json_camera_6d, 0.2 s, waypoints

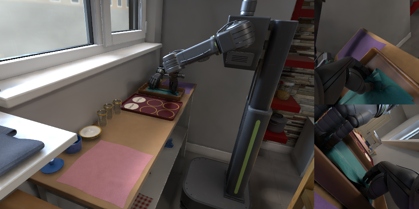R -26 -123 1404, -37 91 17, -30 6 -95, 17, tips 12 25 104, 18 54 105, 4 54 105, -11 55 102, -23 56 92. L 118 -94 1359, -16 94 29, -33 23 -92, 19, tips 12 -25 105, 18 -54 105, 3 -58 105, -11 -55 102, -24 -56 92. Base. Camera 514, 5 -90 -43
{"right": {"position": [-0.026, -0.123, 1.404], "rotation": [0.881, 0.401, -0.252, -0.299, 0.060, -0.952], "gripper": 0.017, "thumb": [0.012, 0.025, 0.104], "index": [0.018, 0.054, 0.105], "middle": [0.004, 0.054, 0.105], "ring": [-0.011, 0.055, 0.102], "little": [-0.023, 0.056, 0.092]}, "left": {"position": [0.118, -0.094, 1.359], "rotation": [0.931, 0.240, -0.275, -0.329, 0.228, -0.917], "gripper": 0.019, "thumb": [0.012, -0.025, 0.105], "index": [0.018, -0.054, 0.105], "middle": [0.003, -0.058, 0.105], "ring": [-0.011, -0.055, 0.102], "little": [-0.024, -0.056, 0.092]}, "base": [0.000, 0.000, 0.000]}

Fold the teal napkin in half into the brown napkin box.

{"right": {"position": [-0.025, -0.126, 1.405], "rotation": [0.881, 0.401, -0.252, -0.299, 0.059, -0.952], "gripper": 0.023, "thumb": [0.012, 0.020, 0.105], "index": [0.018, 0.056, 0.105], "middle": [0.004, 0.056, 0.105], "ring": [-0.011, 0.055, 0.102], "little": [-0.023, 0.058, 0.092]}, "left": {"position": [0.119, -0.097, 1.361], "rotation": [0.931, 0.240, -0.275, -0.329, 0.227, -0.917], "gripper": 0.021, "thumb": [0.012, -0.023, 0.105], "index": [0.018, -0.055, 0.105], "middle": [0.003, -0.056, 0.105], "ring": [-0.011, -0.055, 0.102], "little": [-0.024, -0.058, 0.092]}, "base": [0.000, 0.000, 0.000]}
